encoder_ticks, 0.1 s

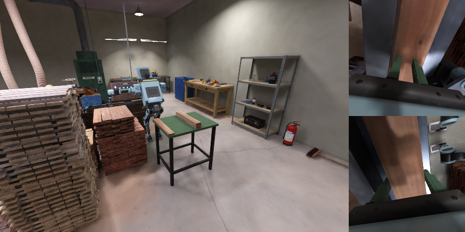R joints 122 6 -101 105 86 -80 9, 393 43 16, 0 -1 -100, -100 0 0, 76. L joints 98 84 -73 68 -90 82 -106, 426 691 20, 0 0 -100, -100 0 0, 26. Torso joints 318. Base. Camera -2591 837 786, 83 -42 -36, -46 -89 -1
3439,2118,901,3246,3031,1135,2154,76,3163,3000,1222,2826,1029,2985,845,26,318,0,0,2048

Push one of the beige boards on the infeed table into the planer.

3435,2114,881,3242,3023,1152,2156,66,3189,3017,1245,2862,1022,3031,865,26,318,0,0,2048
